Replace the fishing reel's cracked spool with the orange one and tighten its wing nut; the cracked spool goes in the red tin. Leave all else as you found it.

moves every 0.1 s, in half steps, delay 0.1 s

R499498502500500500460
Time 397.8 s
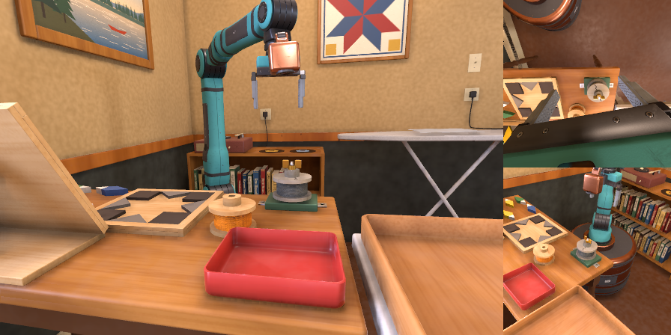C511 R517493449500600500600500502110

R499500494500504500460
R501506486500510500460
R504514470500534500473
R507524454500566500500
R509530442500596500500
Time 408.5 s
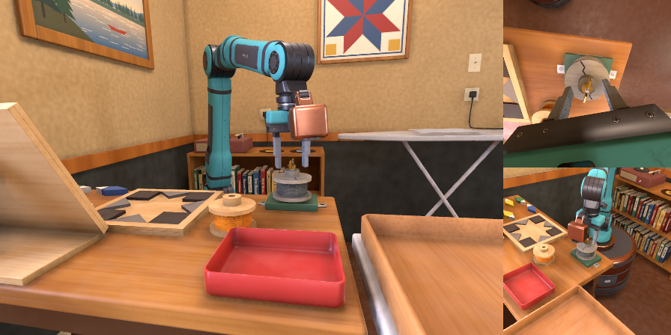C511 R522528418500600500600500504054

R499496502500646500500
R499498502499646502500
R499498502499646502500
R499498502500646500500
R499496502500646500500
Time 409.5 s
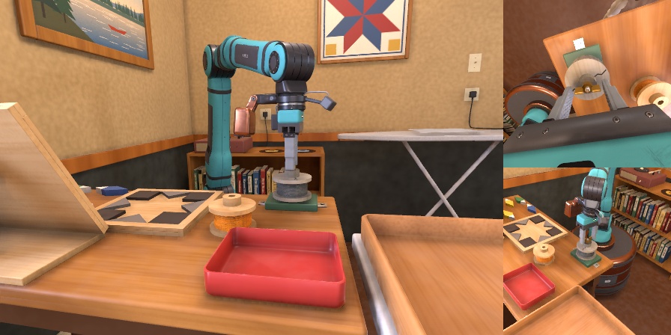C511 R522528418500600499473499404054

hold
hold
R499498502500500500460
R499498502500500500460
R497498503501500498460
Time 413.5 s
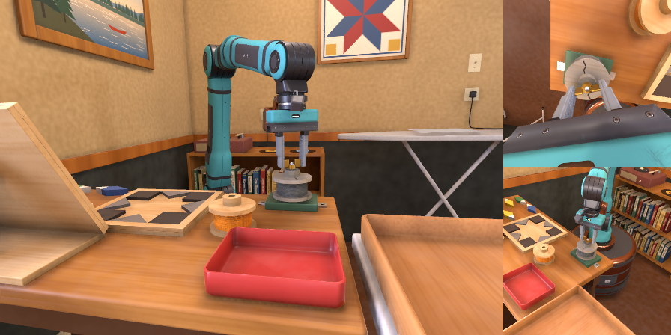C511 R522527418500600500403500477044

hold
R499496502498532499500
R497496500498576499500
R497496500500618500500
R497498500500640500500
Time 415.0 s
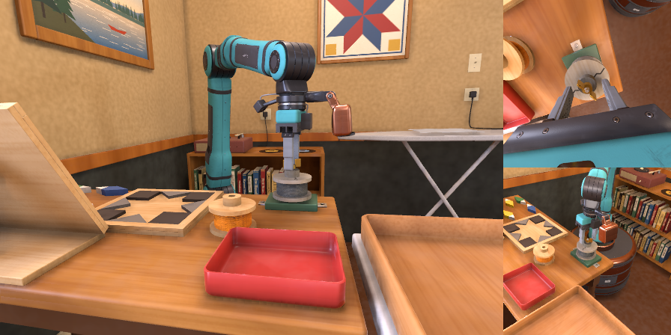C511 R522527418500600500543500590054

R499498502500648500500
R499498502500646500500
R499498502500646500500
R499496502499648502500
R499496502499648502500
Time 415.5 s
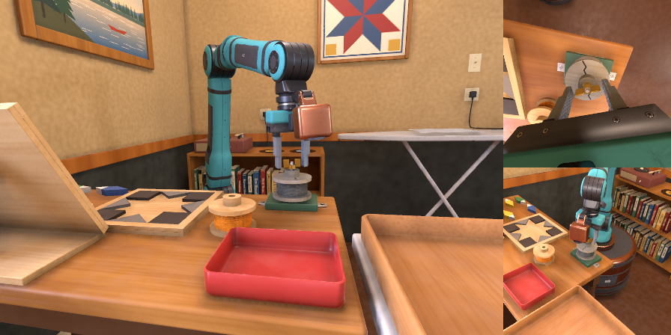C511 R522528418500600501599500511054

R499496502499648502500
R499498502500648500500
R497498503500648500500
R497498503500648500500
R499498502500618500500
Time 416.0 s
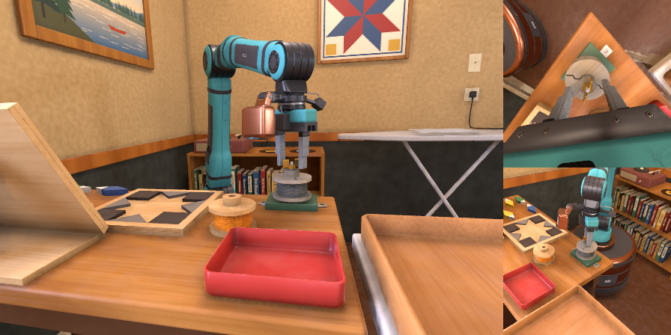C511 R522527418500600500561500421054

R499496502500576500500
hold
hold
hold
hold
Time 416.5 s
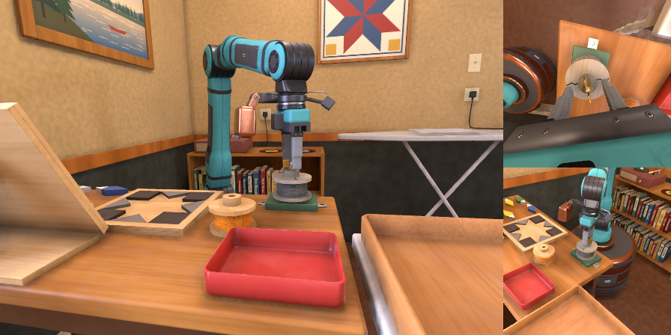C511 R522527418500600500522500402054

R499498502500498500460
R499498502500498500460
R499498502500500500460
R499498502500500500471
hold
hold
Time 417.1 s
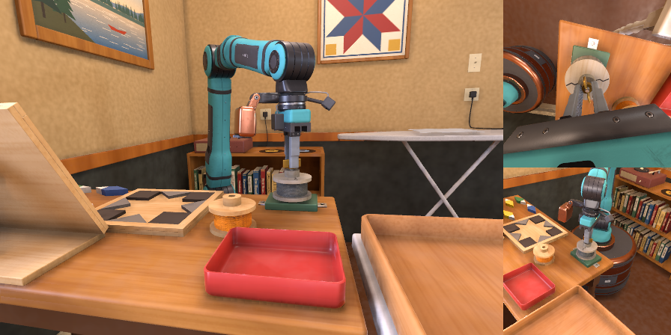C511 R522527418500600500523500403018

R497498503500490500500
R497498503500450500500
R497498503500406500500
R497498503500372500500
R497498503500358500500
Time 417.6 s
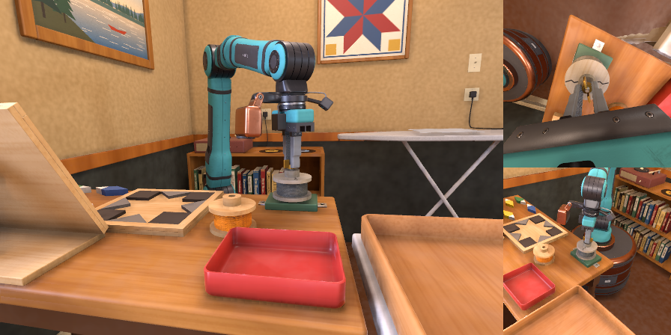C511 R522527418500600500549500413018

R497498503500352500500
R497498503500350500500
R497498503500350500500
R497498503500350500500
R497498503500350500500
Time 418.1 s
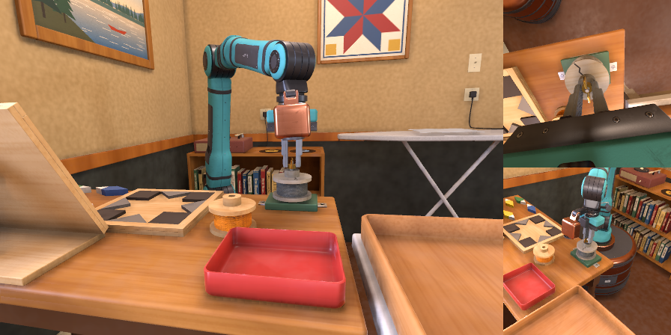C511 R522527418500600500600500495018

R497498503500350500500
R497498503500352500500
R497498503500352500500
R497498503502352501500
R497498503502350501500
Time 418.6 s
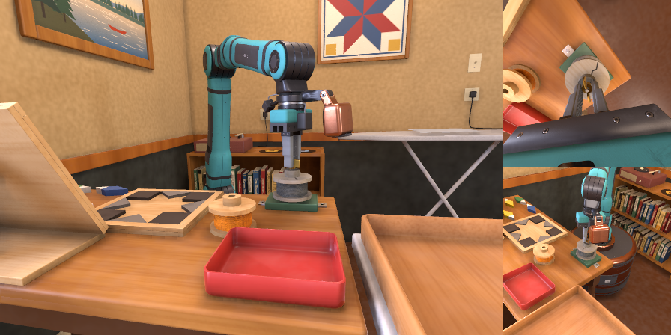C511 R522527418500600499557501582018

R497498503502350501500
R497498503503350500500
R497498503503352500500
R497498503502352501500
R497498503500352500500
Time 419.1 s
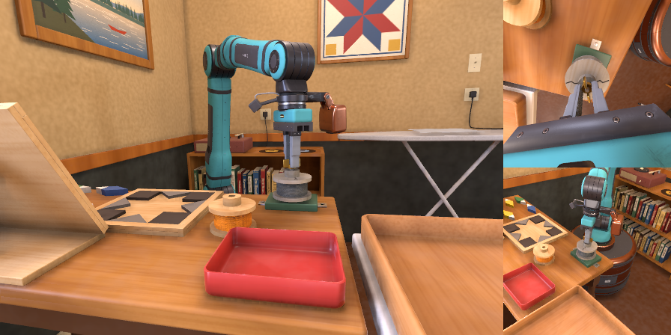C511 R522527418500600500458500591018

R497498503502352501500
R497498503502352501500
R497498503502352501500
R497498503502360501500
R497498503502398501500
